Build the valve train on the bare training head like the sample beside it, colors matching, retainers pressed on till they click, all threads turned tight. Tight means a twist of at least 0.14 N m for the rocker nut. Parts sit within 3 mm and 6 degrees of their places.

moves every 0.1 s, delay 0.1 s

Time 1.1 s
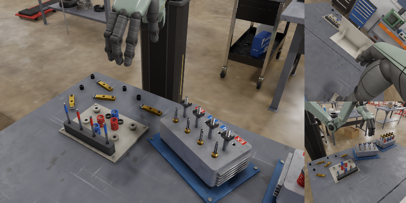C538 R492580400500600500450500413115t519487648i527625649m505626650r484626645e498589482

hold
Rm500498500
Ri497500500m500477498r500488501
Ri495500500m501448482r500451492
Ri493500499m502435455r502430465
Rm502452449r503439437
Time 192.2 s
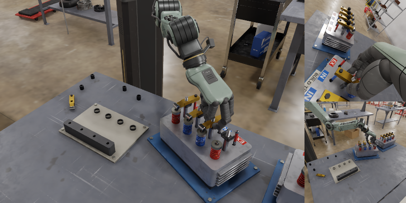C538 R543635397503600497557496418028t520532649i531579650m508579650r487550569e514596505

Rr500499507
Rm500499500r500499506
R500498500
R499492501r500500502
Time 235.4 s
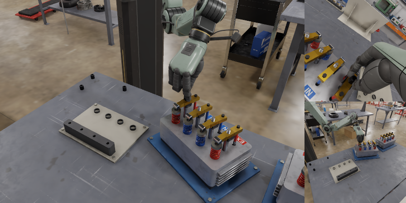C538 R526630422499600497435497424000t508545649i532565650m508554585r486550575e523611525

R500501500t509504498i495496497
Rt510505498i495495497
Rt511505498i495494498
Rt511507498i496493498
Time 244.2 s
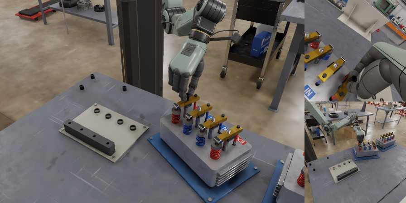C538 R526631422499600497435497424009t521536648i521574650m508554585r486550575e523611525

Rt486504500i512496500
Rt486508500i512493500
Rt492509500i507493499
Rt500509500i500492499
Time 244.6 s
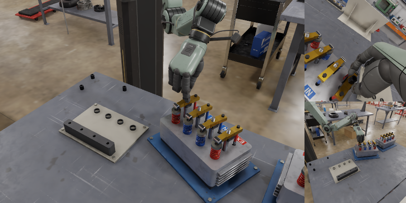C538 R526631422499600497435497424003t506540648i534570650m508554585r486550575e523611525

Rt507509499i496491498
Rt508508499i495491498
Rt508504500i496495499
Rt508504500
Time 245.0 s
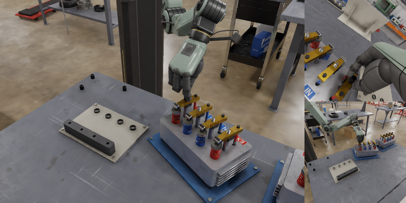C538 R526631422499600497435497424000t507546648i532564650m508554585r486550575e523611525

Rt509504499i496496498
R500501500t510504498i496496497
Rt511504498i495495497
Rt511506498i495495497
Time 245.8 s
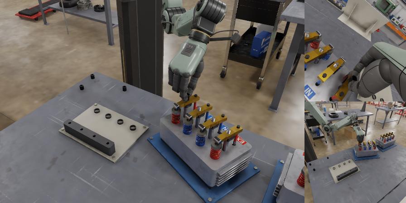C538 R526631422499600497435497424003t518540649i522571650m508554585r486550575e523611525

Rt502495500i499504500
Rt500495500
Rt494498500i505502500
Rt488502500i511498500
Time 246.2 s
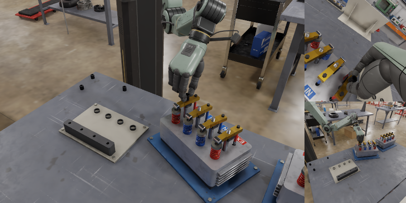C538 R526631422499600497435497424010t520535649i521574650m508554585r486550575e523611525

Rt485507500i513494500
Rt490508500i510492500
Rt497509499i503492499
Rt504509499i497491498
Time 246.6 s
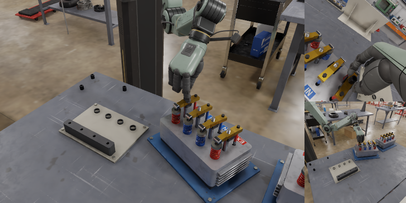C538 R526631422499600497435497424000t505542649i535568650m508554585r486550575e523611525

Rt508509499i495491498
Rt509505500i496495499
Ri496496498
Rt508504499i496496498
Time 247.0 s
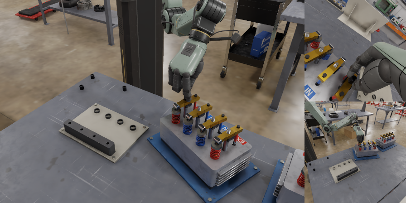C538 R526631422499600497435497424000t508545649i532565650m508554585r486550575e523611525

Rt509504498i496496497
Rt510505498i495495498
Rt511505498i495495497
Rt511507498i495494498
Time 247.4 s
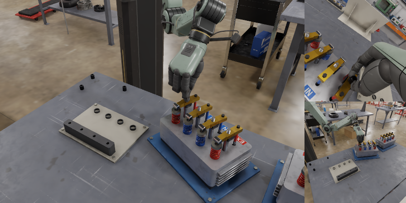C538 R526631422499600497435497424000t512542649i528568650m508554585r486550575e523611525

Ri496493497
Rt508509497
Rt504499500i498501500
Rt503496500i499504500
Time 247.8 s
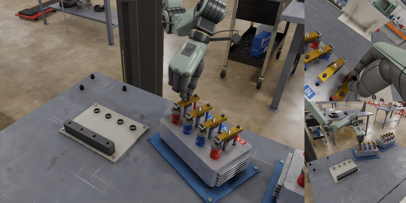C538 R526631422499600497435497424004t519540649i522571650m508554585r486550575e523611525

Rt501495500i499504500
Rt497497499i503503499
Rt490500500i508499500
Rt486505500i513495500
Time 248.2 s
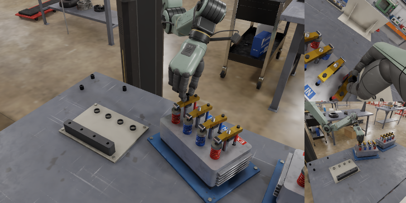C538 R526631422499600497435497424010t519535648i523575650m508554585r486550575e523611525

Rt487508500i512493500
Rt494509499i506493499
Rt502509499i499492498
Rt507509499i495491498
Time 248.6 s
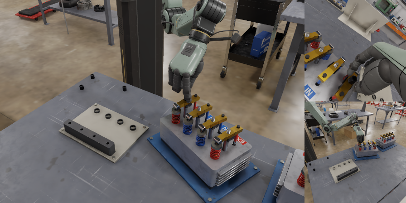C538 R526631422499600497435497424000t505543648i535567650m508554585r486550575e523611525

Rt508506500i495493499
hold
Rt508504499i497496498
Rt509505499i496496498
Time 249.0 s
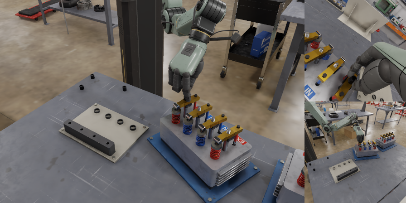C538 R526631422499600497435497424000t508545649i532565650m508554585r486550575e523611525

Rt510505498i495496497
Rt510505498i494495497
Rt511506498i495494497
Rt510507498i495493498
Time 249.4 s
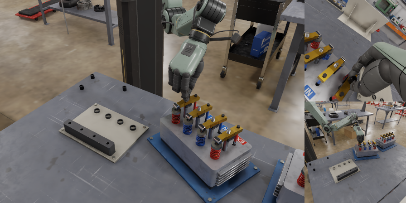C538 R526631422499600497435497424001t513541648i526569650m508554585r486550575e523611525

Rt509508498
Rt505500500i498500500
Rt503498499i500502499
Rt502495499i500504499
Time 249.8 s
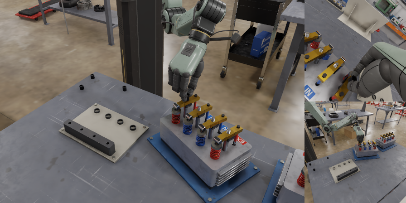C538 R526631422499600497435497424005t520539649i521572651m508554585r486550575e523611525

Rt499496499i501503499
Rt493498500i506501500
Rt487504500i511497500
R500500500t486508500i513493500
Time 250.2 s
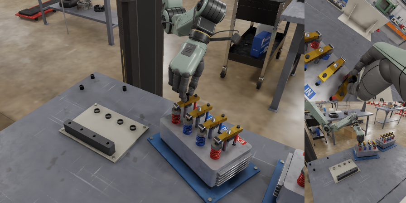C538 R526631422499600497435497424010t517535648i525574650m508554585r486550575e523611525

Rt490509500i508493500
Rt498508500i501492499
Rt505509499i496491498
Rt508509499i495491498
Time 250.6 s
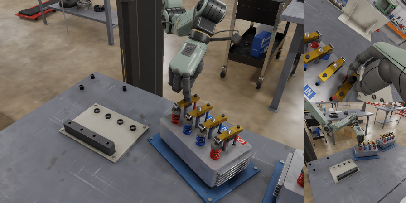C538 R526631422499600497435497424000t505545648i534566649m508554585r486550575e523611525

Rt508505500i496495499
Rt508504500
Rt509504499i497496498
Rt510504499i496496498
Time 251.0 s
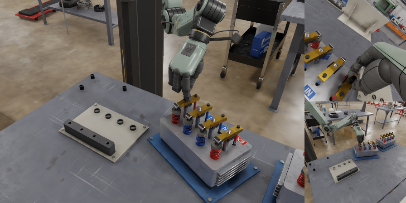C538 R526631422499600497435497424000t508544649i531565650m508554585r486550575e523611525

Ri495496497
Rt511505498i494495497
Rt511507497i495494497
Ri496493497
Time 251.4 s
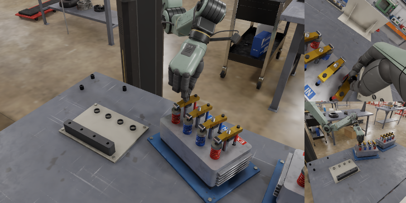C538 R526631422499600497435497424002t514541649i525570650m508554585r486550575e523611525

Rt508509497
Rt503499500i498501500
Rt502496500i499504500
Rt501495500
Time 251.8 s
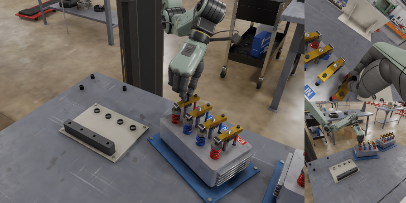C538 R526631422499600497435497424005t520539649i521572650m508554585r486550575e523611525

Rt496497500i504502500
Rt490501500i510499500
Rt485506500i513495500
Rt487508500i511493500
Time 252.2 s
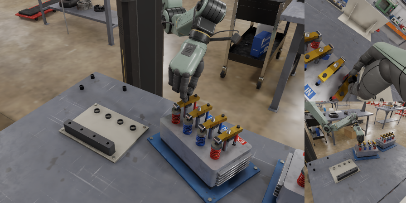C538 R526631422499600497435497424009t513536649i528574650m508554585r486550575e523611525

Rt495509499i504492499
Rt504509499i498491498
Rt508509499i494491498
Rt509505500
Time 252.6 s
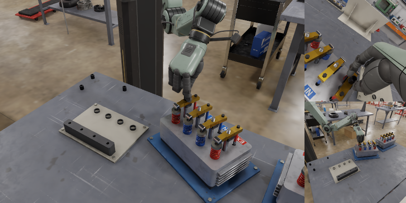C538 R526631422499600497435497424000t506545648i534564649m508554585r486550575e523611525

Ri497496499
Rt508504499i497496498
Rt509505499i496496498
Rt510505498i495496497
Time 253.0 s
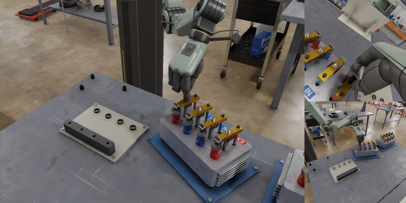C538 R526631422499600497435497424000t509544649i531566650m508554585r486550575e523611525

Rt511505498i495495497
Rt511506498i495494497
Rt510507498i496493498
Rt509508498
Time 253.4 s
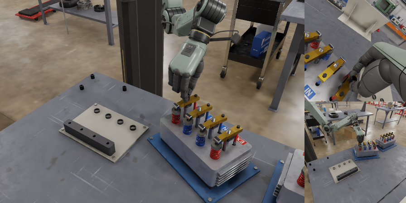C538 R526631422499600497435497424003t515540649i524570650m508554585r486550575e523611525

Rt504500500i498500500
Rt503497499i499503499
Rt501495499i499504499
Rt498496499i502503499
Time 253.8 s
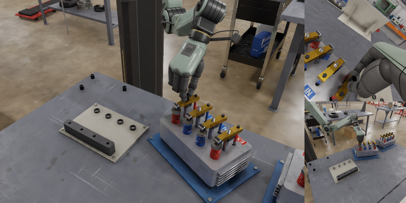C538 R526631422499600497435497424006t520538649i521573650m508554585r486550575e523611525

Rt491499500i507500500
Rt486504500i512496500
Rt486508500i512493500
Rt492509500i507493500
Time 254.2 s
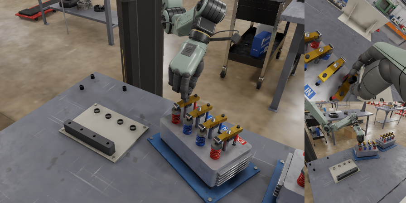C538 R526631422499600497435497424007t510537648i531572650m508554585r486550575e523611525

Rt500509500i500492499
Rt507509499i496491498
Rt509508499i495491498
Rt508504500i496495499
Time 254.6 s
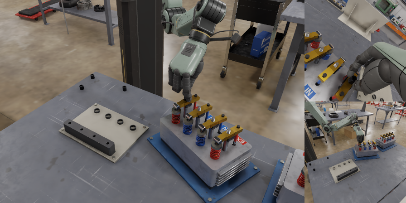C538 R526631422499600497435497424000t507546648i533564649m508554585r486550575e523611525

Rt508504500
Rt509504499i496496497
R500501500t510504498i496496497
Rt511505498i495496497
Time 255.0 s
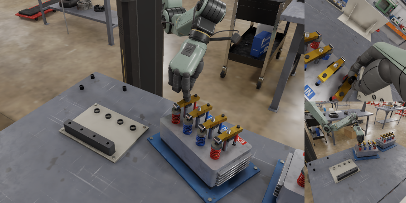C538 R526631422499600497435497424000t509544649i530566650m508554585r486550575e523611525

Rt511506498i495495498
Rt511507498i495494498
Ri496493498
Rt508509498
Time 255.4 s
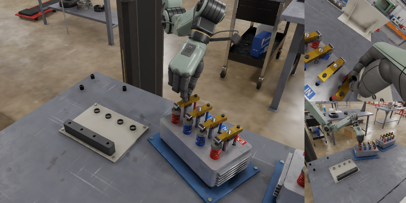C538 R526631422499600497435497424003t516540649i524570650m508554585r486550575e523611525

Rt503498500i498502500
Rt502495500i499504500
Rt500495499i500504499
Rt494498499i505502499
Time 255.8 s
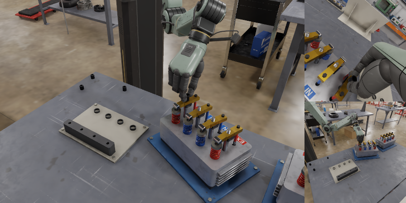C538 R526631422499600497435497424008t520537649i521573650m508554585r486550575e523611525

Rt488502500i511498500
Rt485507500i513494500
Rt490508500i510492500
Rt497509500i503492499
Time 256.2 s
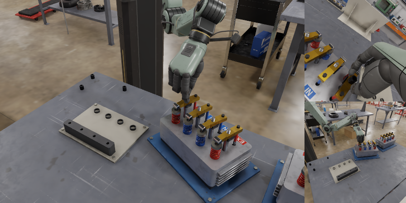C538 R526631422499600497435497424004t507539648i533571650m508554585r486550575e523611525

Rt505509500i497491499
Rt508509499i495491498
Rt509505500i496495499
Ri496496498
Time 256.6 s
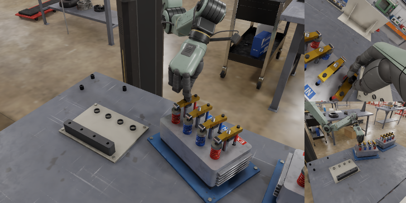C538 R526631422499600497435497424000t507546649i533564650m508554585r486550575e523611525

Rt508504499i496496498
Rt509504498i496496497
Rt510505498i495495497
Rt511505498i495495497
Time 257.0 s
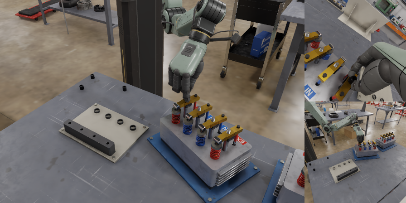C538 R526631422499600497435497424000t510543649i530567650m508554585r486550575e523611525

Rt511506498i495494498
Rt510508498i496493498
hold
Rt504499500i498501500
